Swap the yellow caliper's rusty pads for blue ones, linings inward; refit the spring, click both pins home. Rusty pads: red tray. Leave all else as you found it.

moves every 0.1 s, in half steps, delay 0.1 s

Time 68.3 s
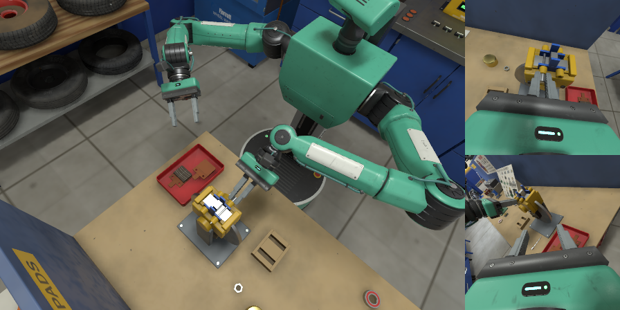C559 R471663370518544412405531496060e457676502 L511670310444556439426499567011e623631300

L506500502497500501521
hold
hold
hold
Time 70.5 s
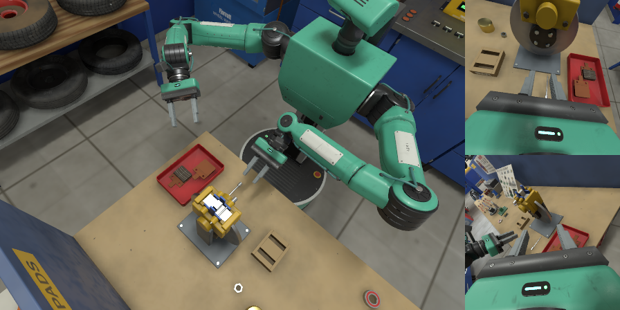C559 R472662370518544412405531496060e457676502 L526698341446559439425500566032e606641303

L503584543503500499500e448558516
L503572538503500499500
L503552528
L502530518
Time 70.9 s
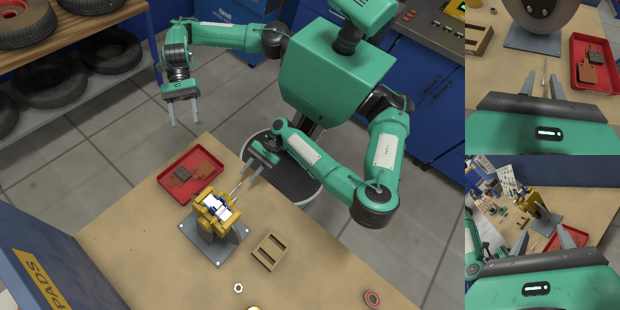C559 R472663370518544412405531496060e457676502 L526715350447560440425500566032e596652306

hold
L503502502
hold
hold
hold
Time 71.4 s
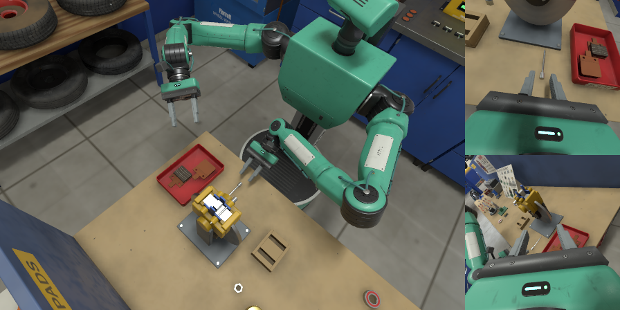C559 R472663370518544412405531496060e457676502 L526718352447560440425500566032e595654307

L494512494
L486526488
L485534487501498498500
L488534489e494518501
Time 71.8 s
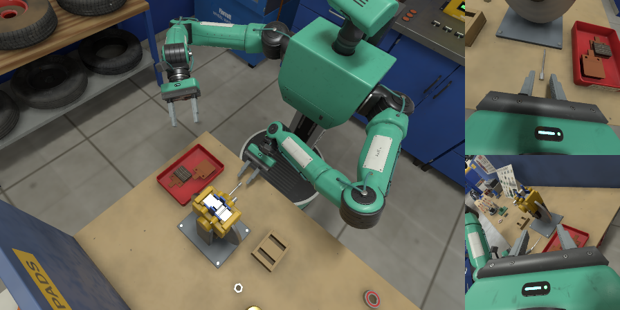C559 R472663370518544412405531496060e457676502 L523723350447560440425500566032e595657307

L494530491e496510502
L499522494e498510499
L499512497
hold
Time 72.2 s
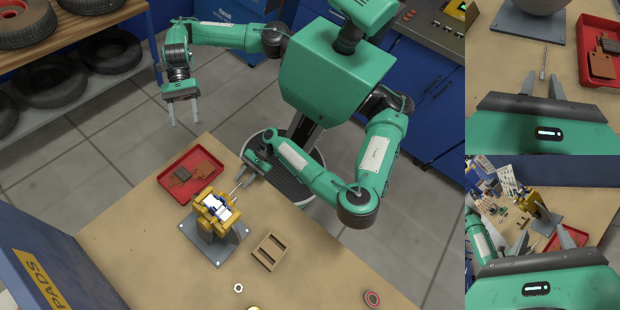C559 R472663370518544412405531496060e457676502 L522727348448560440425500566032e594659307

L501502498500500500468
hold
L501504498
hold
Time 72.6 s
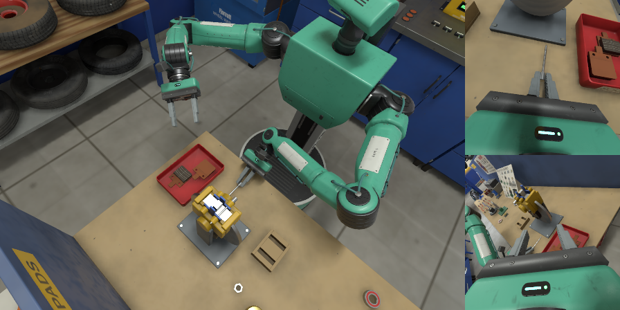C559 R472662370518544412405531496060e457676502 L522727348448560439425500566011e594659307

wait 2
L501484498
L502460497
L504422493499500502500
L510398492e527434489
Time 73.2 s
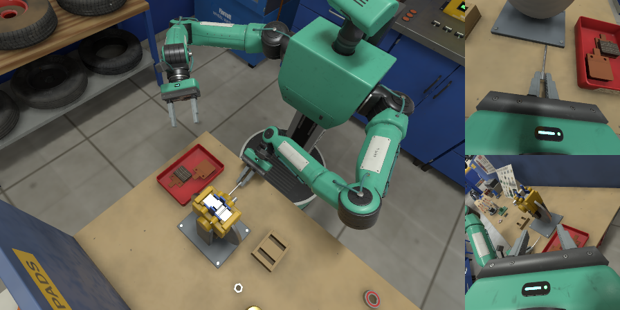C559 R471663370518544412405531496060e457676502 L522722348448560440425500566011e596655306

L511386491498502503500e533424491
L512388486e540428491
L510386485e541434493
L512386486499500502500e544432496
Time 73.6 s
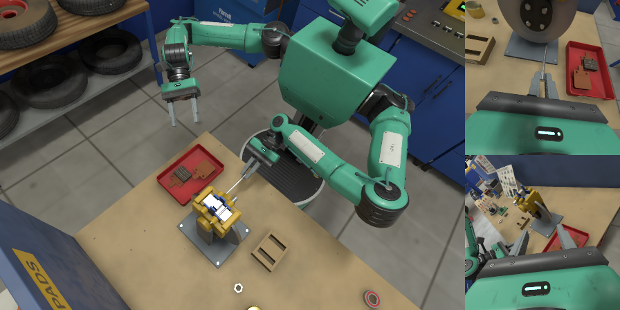C559 R472663370518544412405531496060e457676502 L524698345446559440425500566011e604639304

L511386483498500503500
L507394483496500502500
L493418471
L478446461499500502500
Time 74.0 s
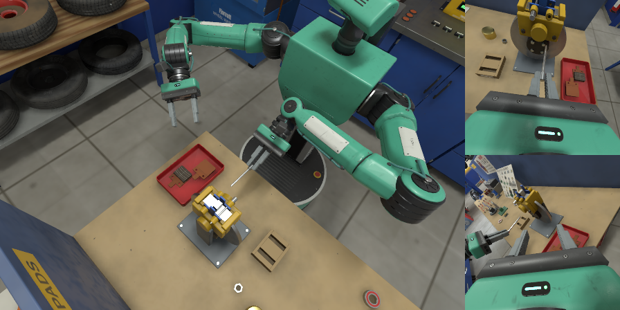C559 R472662370518544412405531496060e457676502 L525675342446558439425500567011e613628304

L474472463e517492497
L480490472
L490498486
hold
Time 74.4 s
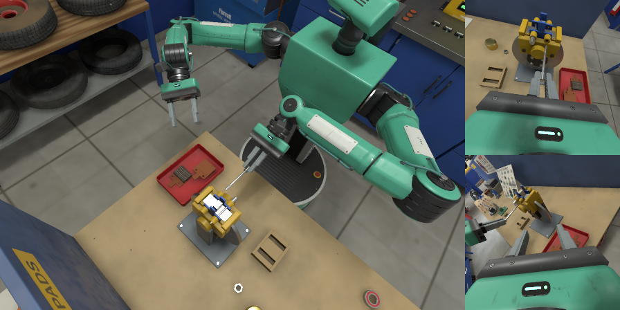C559 R472663370518544412405531496060e457676502 L520670335445557439425500567011e615627304

hold
L504498501
hold
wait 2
L501498498500498500500
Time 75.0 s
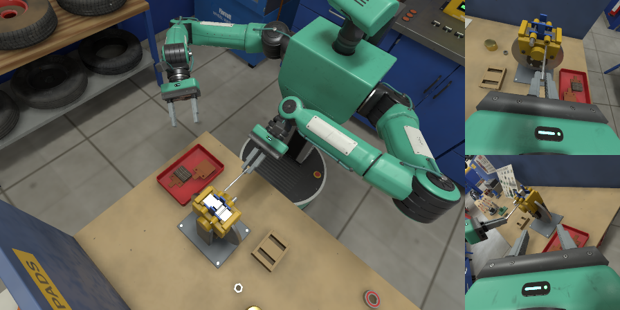C559 R472663370518544412405531496060e457676502 L520670335445557439425500567011e615627303

L499496497
L496496495499498502500
L494498491
L492500487
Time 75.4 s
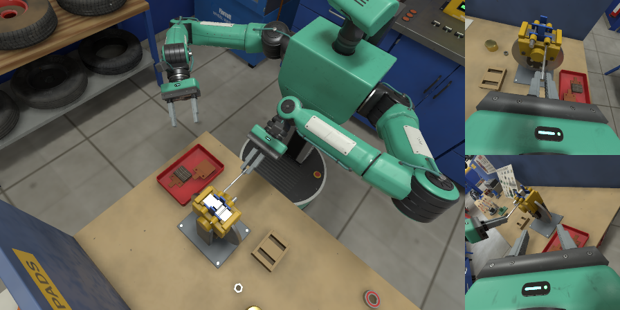C559 R472663370518544412405531496060e457676502 L518670333446557438424500566011e615627304

L488498485
L483498479
L477498473
L475498469
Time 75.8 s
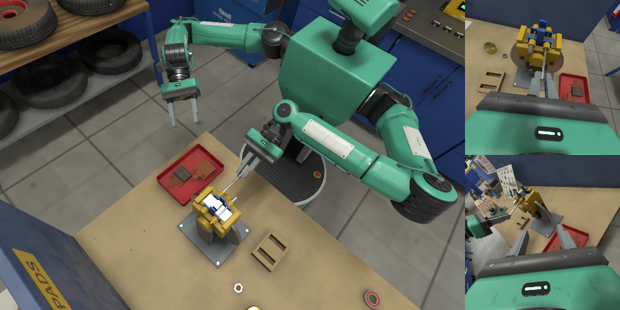C559 R472663370518544412405531496060e457676502 L514670329446557438424500566011e614628303

L477498470
L477498473e498504499
L477498470499500502500e497502501
L475498466e496506499
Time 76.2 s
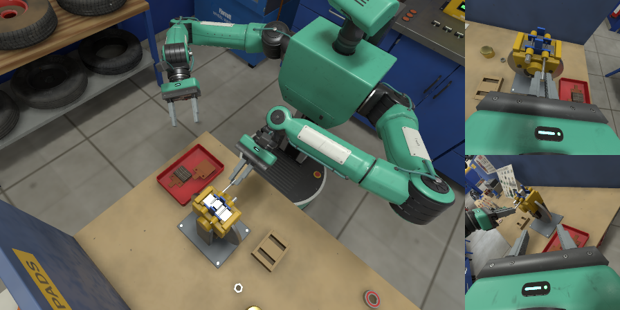C559 R472662370518544412405531496060e457676502 L510670324446557439425500566011e614629303

L471500464e494508498
L473500465
L476500467
L480500472
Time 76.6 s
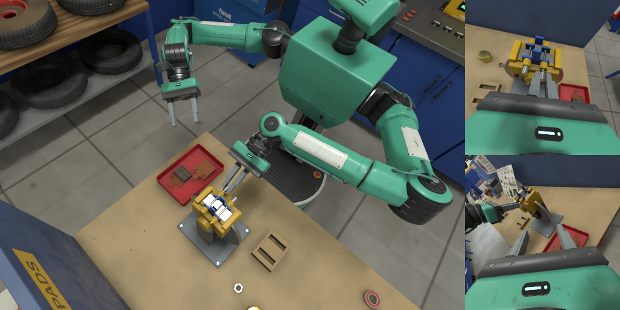C559 R472662370518544412405531496060e457676502 L504670318446557438425500566011e613630303

L486500478
L487500479
L486500478
hold
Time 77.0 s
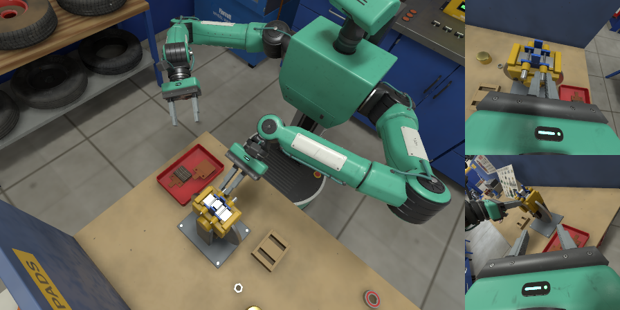C559 R472662370518544412405531496060e457676502 L504670317446558439425500566011e612631303

hold
L495498489
L502498497
L506498499
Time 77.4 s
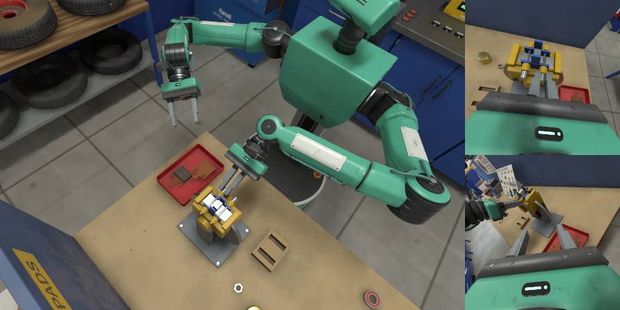C559 R471663370518544412405531496060e457676502 L503670317446558439425500566011e613631303

L506498502499500502521
L506498502
L507498504
hold
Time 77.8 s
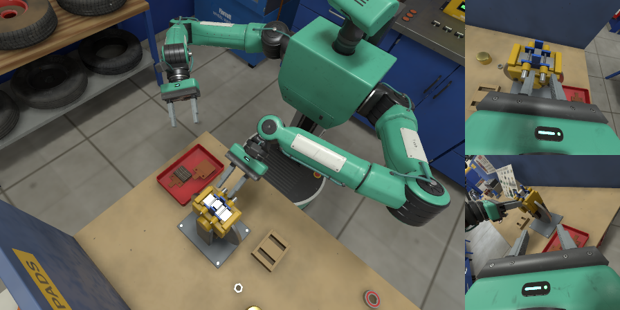C559 R471663370518544412405531496060e457675502 L504670317446557438425499566032e613631303

hold
hold
L511490509
L521480519
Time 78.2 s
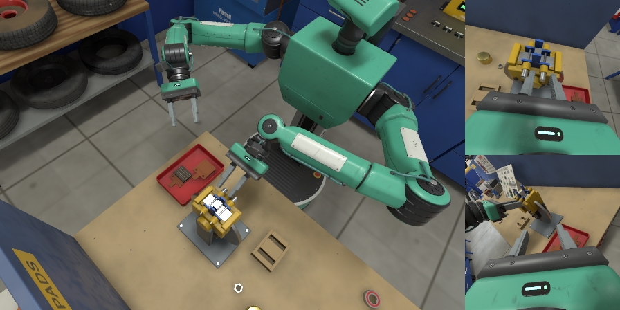C559 R472663370518544412405531496060e457675502 L505670318446557438425500566032e613630303

L534464535e511474505
L545454547500500500538e513464509
L551448553e515462510
L553448554
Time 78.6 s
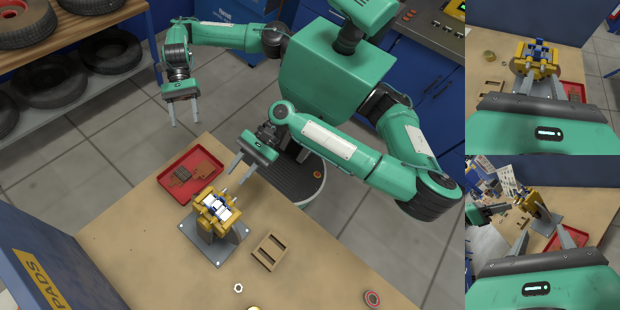C559 R472663370518544412405531496060e457676502 L513661327445557438425499566057e616623304

L547452548
L540460541
L529472529
L518482519
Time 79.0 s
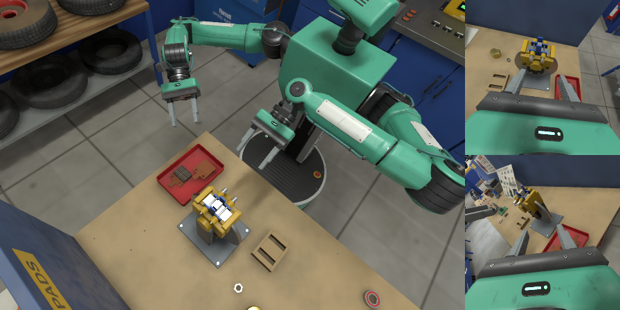C559 R472662370518544412405531496060e457676502 L521653336445557439425499566070e618618306

L509490508
hold
hold
hold
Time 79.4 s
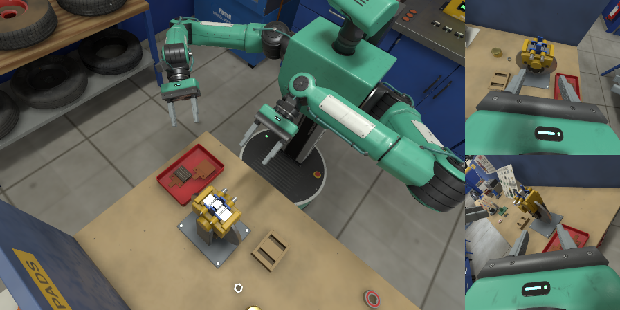C559 R472663370518544412405531496060e457676502 L522652337446557439425499566070e618617307

hold
hold
hold
hold
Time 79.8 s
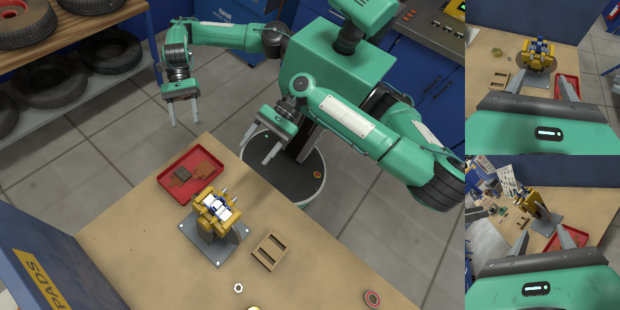C559 R472663370518544412405531496060e457676502 L522652337446557438425499566070e618617307

hold
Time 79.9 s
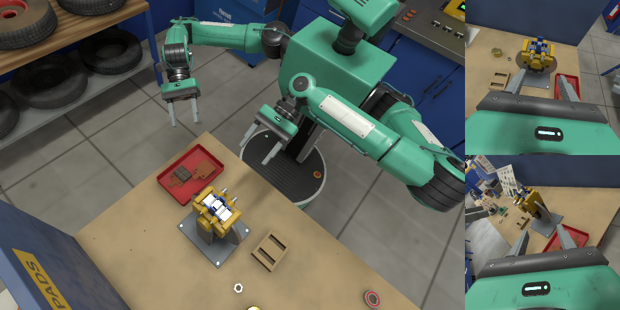C559 R472663370518544412405531496060e457676502 L522652337446557439425499566070e618617307

hold
L504498501
done
